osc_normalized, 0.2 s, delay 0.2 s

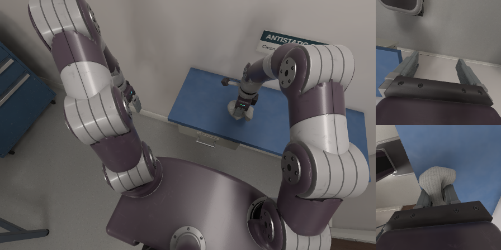R 462 -44 902, -1 0 -100, 100 0 -1, 31. L 324 412 905, 0 0 -100, 0 100 0, 94. Base. Camera 4 24 1567, 43 15 -89, 33 -94 0

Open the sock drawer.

[-0.001, -0.002, 0.001, 0.000, 0.000, 0.000, 0.37, -0.003, 0.000, 0.001, 0.000, 0.000, 0.000, -1.00, -0.338, -0.077, 0.001]
